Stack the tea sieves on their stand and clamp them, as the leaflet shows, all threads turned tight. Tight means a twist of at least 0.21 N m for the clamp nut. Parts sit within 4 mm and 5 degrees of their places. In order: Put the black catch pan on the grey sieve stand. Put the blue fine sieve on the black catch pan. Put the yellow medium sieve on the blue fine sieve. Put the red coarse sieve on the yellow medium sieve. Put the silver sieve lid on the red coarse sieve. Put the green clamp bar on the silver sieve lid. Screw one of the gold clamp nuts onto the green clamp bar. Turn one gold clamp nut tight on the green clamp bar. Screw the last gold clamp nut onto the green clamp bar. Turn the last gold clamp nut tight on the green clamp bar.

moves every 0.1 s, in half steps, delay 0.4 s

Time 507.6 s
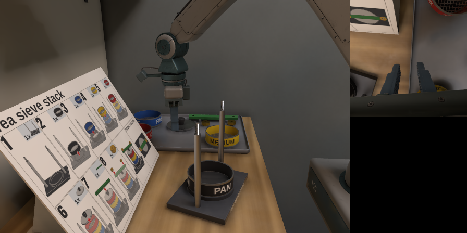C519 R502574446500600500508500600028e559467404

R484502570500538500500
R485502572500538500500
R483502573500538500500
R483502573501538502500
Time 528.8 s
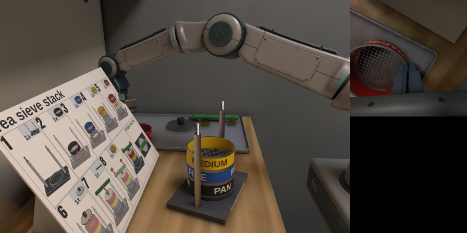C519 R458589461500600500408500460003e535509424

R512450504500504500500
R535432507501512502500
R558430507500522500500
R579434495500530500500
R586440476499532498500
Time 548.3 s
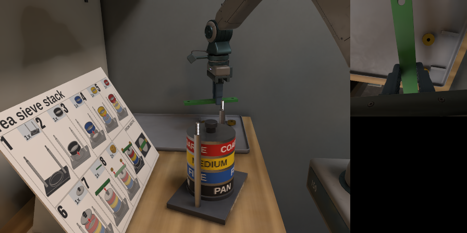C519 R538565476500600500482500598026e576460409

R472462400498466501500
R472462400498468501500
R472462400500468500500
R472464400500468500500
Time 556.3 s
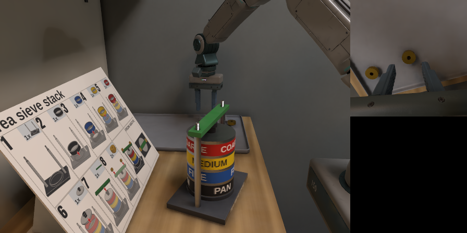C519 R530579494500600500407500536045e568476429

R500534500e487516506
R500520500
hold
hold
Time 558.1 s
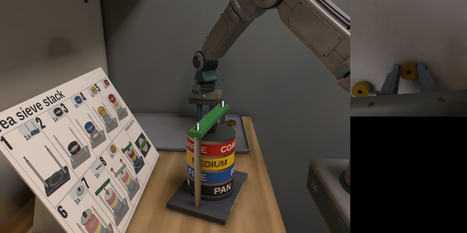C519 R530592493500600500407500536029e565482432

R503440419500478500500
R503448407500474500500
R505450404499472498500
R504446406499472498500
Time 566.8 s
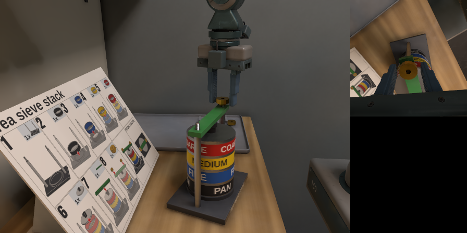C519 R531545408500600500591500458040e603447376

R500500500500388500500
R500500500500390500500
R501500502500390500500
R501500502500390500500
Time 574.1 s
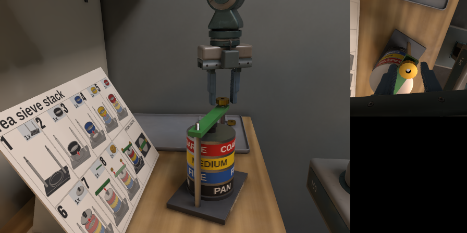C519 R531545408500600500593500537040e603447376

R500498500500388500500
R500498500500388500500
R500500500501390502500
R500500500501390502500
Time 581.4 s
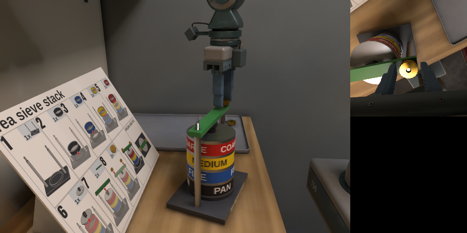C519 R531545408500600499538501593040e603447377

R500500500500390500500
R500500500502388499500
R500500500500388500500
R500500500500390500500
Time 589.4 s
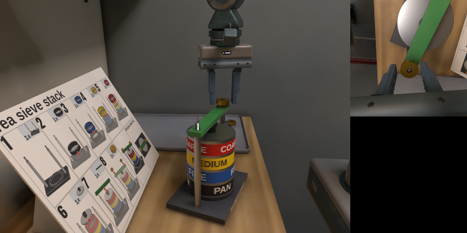C519 R531545408500600499401500489040e603447377

hold
hold
R503500501500508500500
R503500501500544500500
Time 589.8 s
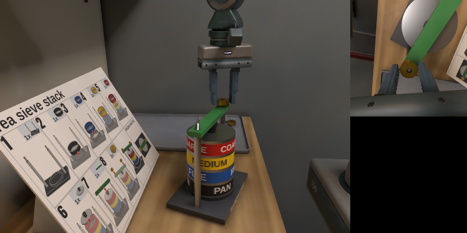C519 R531545408500600500401500486029e603447377

R503500501500584500500
R503500501500606500500
R503500501500610500500
R503500501499610498500
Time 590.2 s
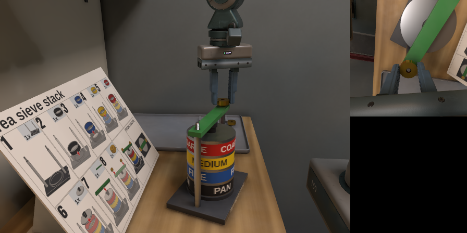C519 R531545408500600500400500499029e603447377

R503500501499610498500
R503500501499610498500
R503500501499610498500
R503500501499610498500
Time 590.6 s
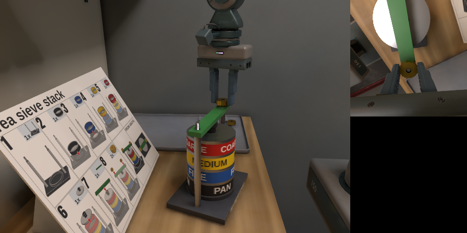C519 R531545408499600500427500568029e603447377

R503500501499610498500
R503500501499610498500
R502500499499610498500
R502500499500610500500
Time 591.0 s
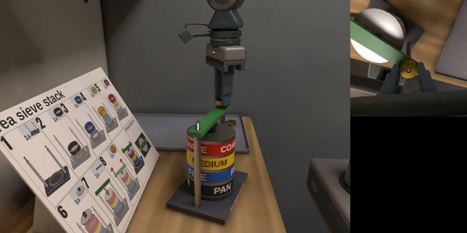C519 R531545408499600500497500600029e603447377

R502500499500608500500
R502500499500608500500
R502500499498608501500
R502500499498608501500
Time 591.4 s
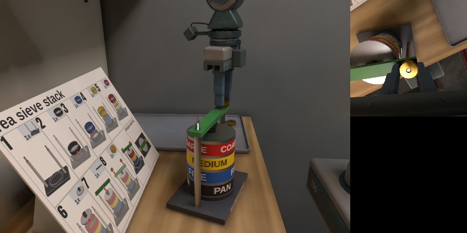C519 R531545408500600500569500572029e603447377

R502500499498608501500
R502500499500608500500
R502500499500608500500
R502500499500610500500
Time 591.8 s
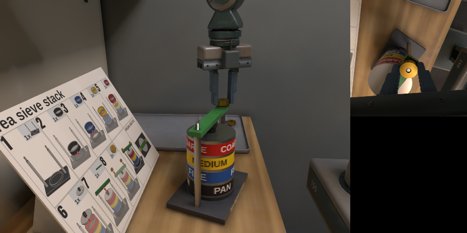C519 R531545408500600500600500503029e603447377

R502500499498610501500
R502500499498608501500
R502500499499600498500
R502500499499566498500
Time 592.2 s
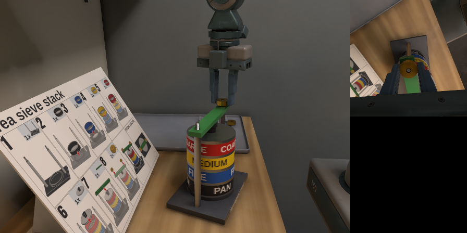C519 R531545408500600500573500431029e603447377

hold
hold
hold
R502500499500532500500
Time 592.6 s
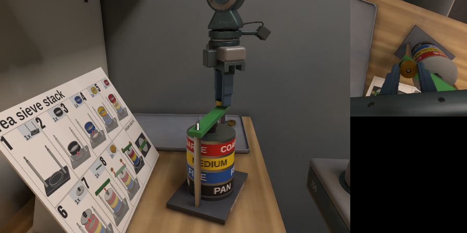C519 R531545408500600500515500401029e603447377

R502500499500556500500
R502500499500546500500
R500500500
hold
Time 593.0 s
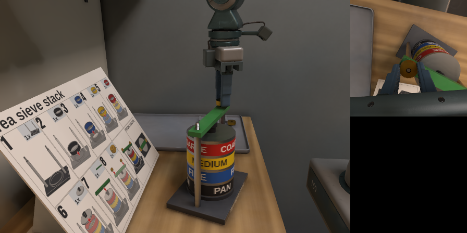C519 R531545408500600500506500400029e603447377

hold
R500500500500502500515
hold
hold
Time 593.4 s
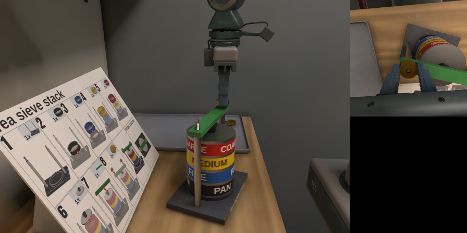C519 R531545408500600500486500401029e603447377

hold
hold
hold
R500476500
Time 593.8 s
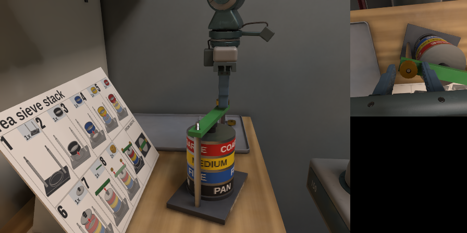C519 R531545408500600500485500401044e603447377

R501454502
R501454506
R502472515499502498500
R506494536499504498500
R513512557500506500500
R522526580500508500500
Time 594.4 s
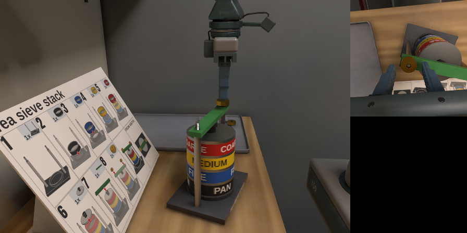C519 R532538408500600500485500401044e606447376

R527534596500510500503
R528544600500512500500
R527550598502512499500
R527554598502510499500
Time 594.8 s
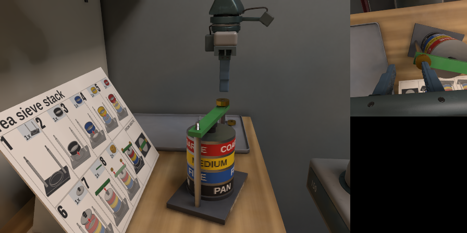C519 R534540419500600500481500402044e603447378

R527556598502510499500
R528554597501512502500
R527552598501510502500
R527552598502510499500
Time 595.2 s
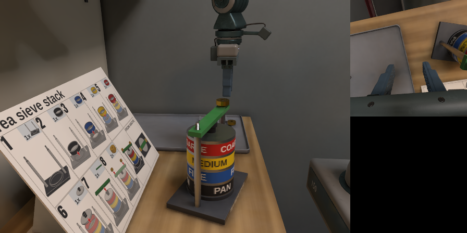C519 R540550440500600499473499404047e594449386

R527554598502510499500
R527554598501510502500
R526552597501510502500
R523550593502510499500
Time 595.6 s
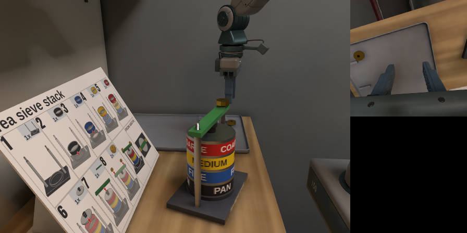C519 R546561461500600499466499406047e583454399

R522546587502508499500e482544571
R517536571501506502500
R513526553501504502500
R506516529
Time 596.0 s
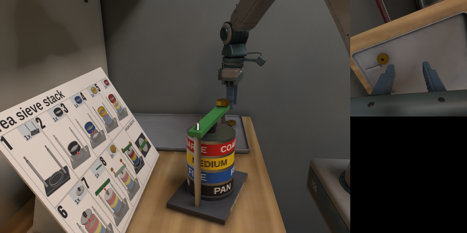C519 R551572481500600499459499409047e576463414

R504508514502502499500
R501502506
hold
R500500500
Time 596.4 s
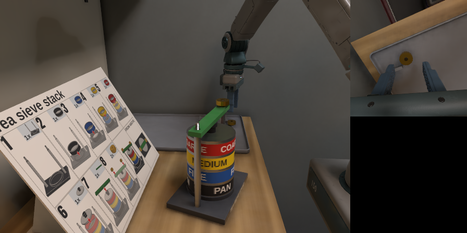C519 R554578492500600499456499410047e574469424

hold
R500502500
R499520498
R500540496
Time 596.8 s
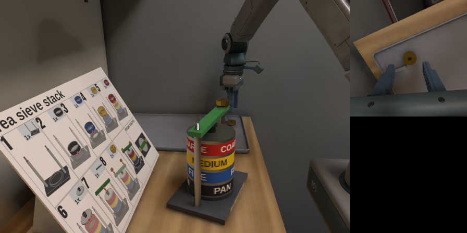C519 R554579493500600500456500410047e574470425

R500550496
R501546497
R501542497
R500534500
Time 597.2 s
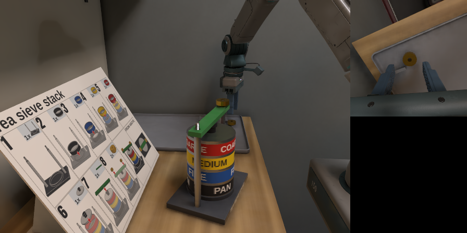C519 R554583493500600500456500410047e573471426

R500520500
hold
hold
R498500501500500500460
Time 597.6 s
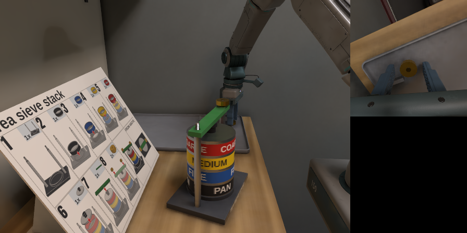C519 R554592493500600500456500410047e571475429

R498500501500500500460
R500500500500500500460
R500498500500500500490
R500498500500500500490
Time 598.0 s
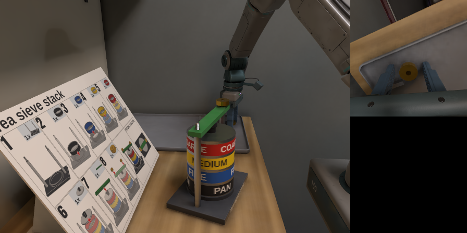C519 R554592493500600500456500410046e571475430

R500500500500500500490
hold
hold
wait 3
R501476495500498500500
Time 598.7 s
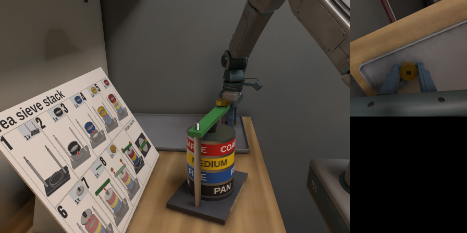C519 R554593493500600500456500410029e571476430

R503452489500492500500
R503434475500482500500
R504436460500472500500
R503444451500464500500e538454454
R501454448500462500500
R496462446498462501500
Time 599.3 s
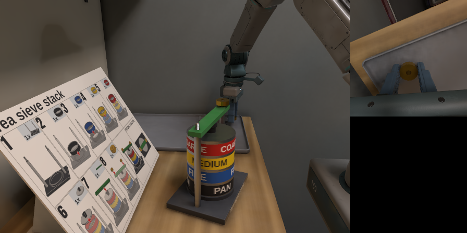C519 R555584490500600500461500408029e573470425

R488466444497462499500
R479470445499464498500
R470472446500464500500
R462476444500462500500
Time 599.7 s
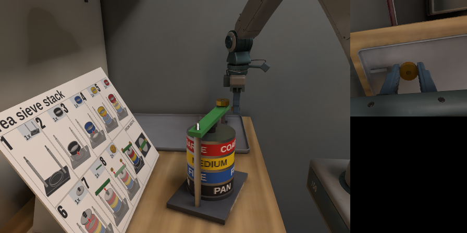C519 R555574479500600500487500401029e580462415

R458476441498462501500
R453478442498462501500
R453478442500462500500
R456478442500464500500
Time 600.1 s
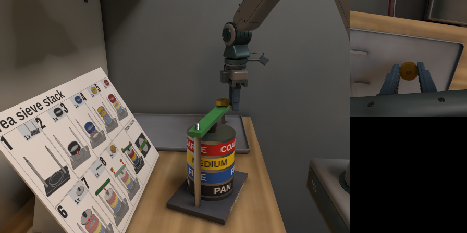C519 R549568468500600500514500401029e583457407

R458478441500464500500
R463478443500462500500
R465478442500462500500
R469478441497462499500
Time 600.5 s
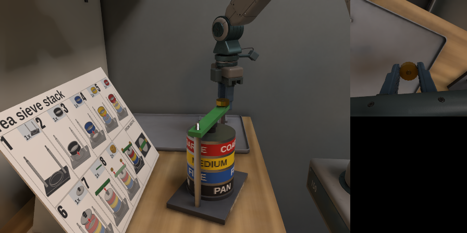C519 R539564456500600500541500409029e584454400

R469480441497462499500
R469480441500462500500
R471478440500464500500
R473478439498464501500
